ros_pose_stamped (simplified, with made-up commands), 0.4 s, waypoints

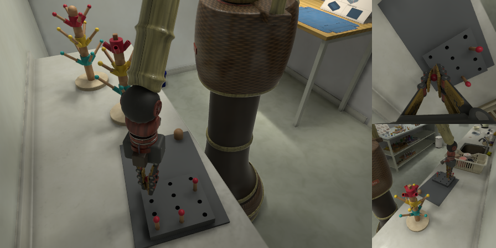R 429 554 103, 5 -1 -100, -94 33 -5, 12. Base. Camera 385 1003 697, -11 -75 -65, -99 15 -1
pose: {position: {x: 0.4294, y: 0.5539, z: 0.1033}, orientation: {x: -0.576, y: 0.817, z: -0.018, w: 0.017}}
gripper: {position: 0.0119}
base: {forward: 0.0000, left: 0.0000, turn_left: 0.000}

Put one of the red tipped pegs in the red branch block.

pose: {position: {x: 0.4543, y: 0.4351, z: 0.2065}, orientation: {x: -0.653, y: 0.747, z: -0.123, w: -0.024}}
gripper: {position: 0.0055}
base: {forward: 0.0000, left: 0.0001, turn_left: 0.000}
